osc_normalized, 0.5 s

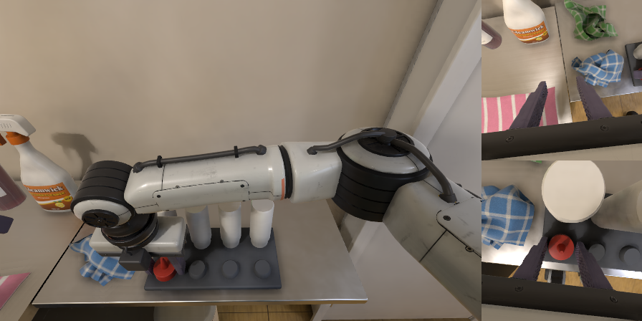R 384 152 937, 17 0 -98, -1 -100 0, 52. L 372 408 1090, 42 0 -91, 0 -100 0, 55. Base. Head 0 37. Camera 157 0 1378, 80 0 -60, 0 -100 0

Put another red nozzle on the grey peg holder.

[-0.011, 0.003, 0.166, 0.000, 0.000, 0.000, 0.19, 0.000, 0.000, 0.000, 0.000, 0.000, 0.000, 0.15, 0.000, 0.000, 0.000, 0.000, 0.000]
